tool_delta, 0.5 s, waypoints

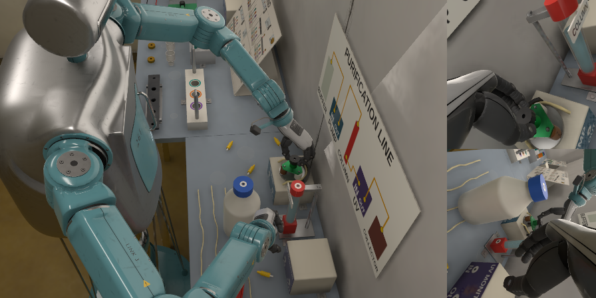R 134 967 521, 47 88 0, 0 0 100, 35, tips 15 22 124, 21 72 125, 4 71 125. L 211 1002 797, -1 100 0, -91 -1 41, 22, tips 14 -29 124, 22 -66 125, 4 -66 125. Base. Camera 1146, 0 77 64, 100 -1 0

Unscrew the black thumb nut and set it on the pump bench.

R500500500t500499500i500499500m500500500 L499497500501501373485t503486497i499510497m500505498
